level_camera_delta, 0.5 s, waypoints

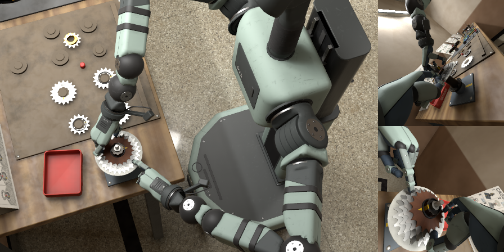R -194 1494 541, 0 100 0, -61 1 -79, 30, tips 12 10 91, 13 70 91, 5 37 63, -8 34 55. L -94 1514 451, -38 88 29, 70 48 -54, 0, tips 27 -65 79, 24 -92 102, 4 -34 54, -8 -32 49. Base. Camera 2453, 1 93 37, 100 -1 0

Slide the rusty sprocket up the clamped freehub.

R503501498500499500498t502500499i501497500m500500500r500500500 L499500500t501499500i500501500m500500500r500500501 B500500500
